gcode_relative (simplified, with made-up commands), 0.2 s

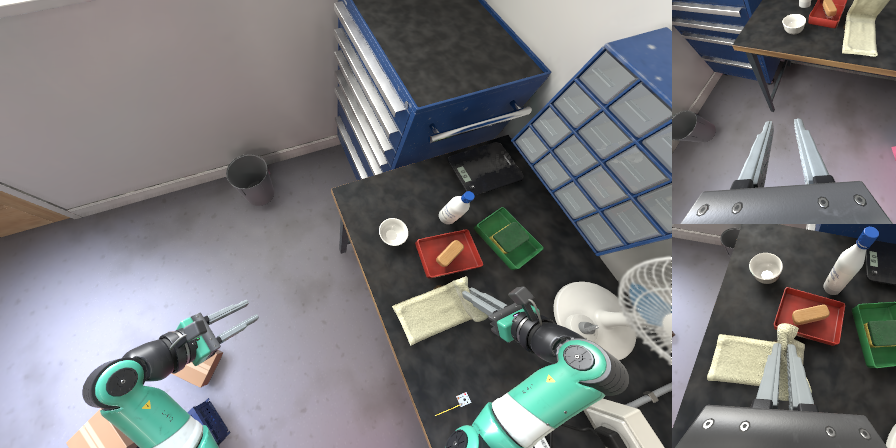R 314 -330 885, 50 21 -84, 39 -92 1, 9. L 274 205 898, 43 -51 -74, -77 -64 0, 30. Base. Head 0 69. Camera 256 0 1511, 36 0 -93, 0 -100 0

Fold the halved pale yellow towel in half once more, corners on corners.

T1 G91 G1 X-12.5 Y33.6 Z-16.6 A0.0 B0.0 C0.0 S7.5
